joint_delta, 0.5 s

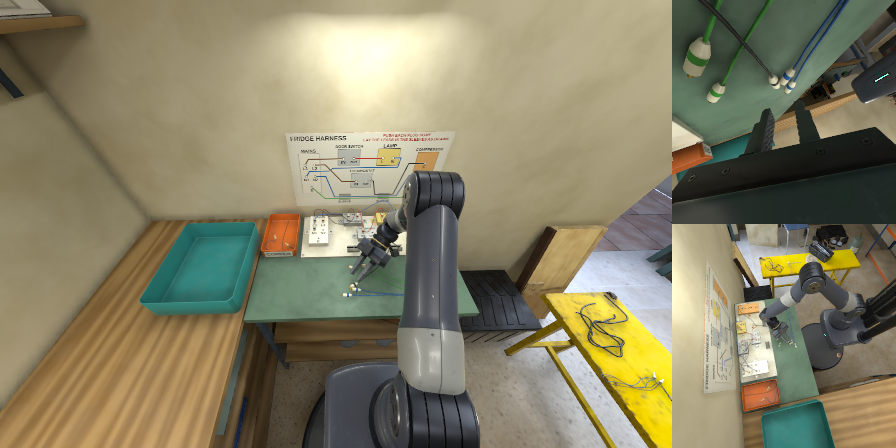R joints 6 60 77 32 87 40, 446 81 57, -54 58 -61, -81 -56 18, 28. Torso joints 480. Base. Head 0 45. Camera 23 153 728, 71 0 -71, 0 -100 0

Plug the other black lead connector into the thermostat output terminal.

R509510515514471473490 B500500500 E499500
